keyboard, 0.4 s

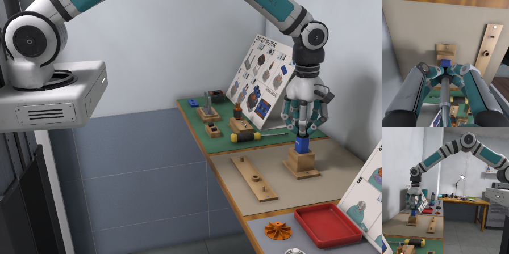R 282 421 945, 0 100 0, -78 0 62, 23, tips 0 -19 145, 18 -6 146, 12 16 146, -12 16 146, -19 -5 146. Base. Camera 550, -2 39 92, 100 6 0

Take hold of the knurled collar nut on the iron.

> d1 e45 x14 little 0 -1 0
